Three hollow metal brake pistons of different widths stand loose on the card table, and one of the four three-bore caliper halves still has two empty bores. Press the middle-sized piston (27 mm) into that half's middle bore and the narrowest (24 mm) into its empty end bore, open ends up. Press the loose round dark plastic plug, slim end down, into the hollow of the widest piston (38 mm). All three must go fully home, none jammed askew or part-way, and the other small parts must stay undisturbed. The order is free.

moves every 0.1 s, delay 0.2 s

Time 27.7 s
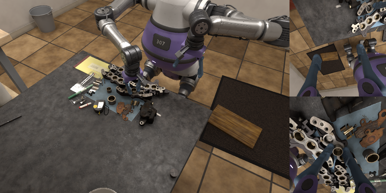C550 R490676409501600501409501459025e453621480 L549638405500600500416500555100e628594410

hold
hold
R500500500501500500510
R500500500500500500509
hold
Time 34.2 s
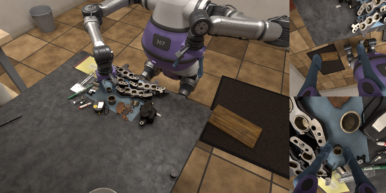C550 R458681415500600500407500463034e435623492 L549638405500600500416500555100e628594410

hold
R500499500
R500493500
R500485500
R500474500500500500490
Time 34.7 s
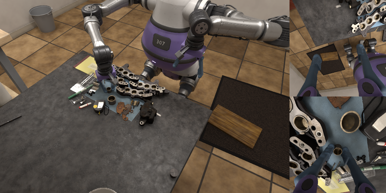C550 R458681415500600500407500462022e435623492 L549638405500600500416500555100e628594410

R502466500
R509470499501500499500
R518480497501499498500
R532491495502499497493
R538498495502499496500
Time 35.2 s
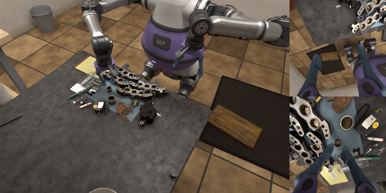C550 R460667415501600500407501462021e435616491 L549638405500600500416500554100e628594410

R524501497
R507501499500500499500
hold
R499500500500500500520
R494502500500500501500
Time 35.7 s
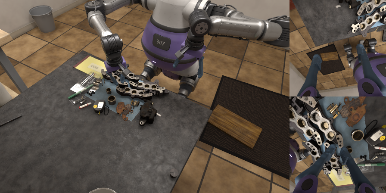C550 R472665413505600502408506461014e441616487 L548638405500600500416500555100e628594410

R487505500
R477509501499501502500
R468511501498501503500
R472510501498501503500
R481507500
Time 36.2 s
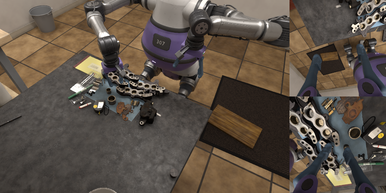C550 R467667413503600502408504462034e439617488 L549638404500600500416500555100e628594410

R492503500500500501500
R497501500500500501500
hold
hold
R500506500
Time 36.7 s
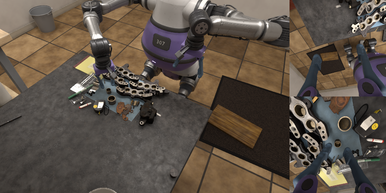C550 R458671413500600500407500462034e436618491 L548638405500600500416500555100e628594410

R500512500
R500517500
R500519500
R501518500
R501513500
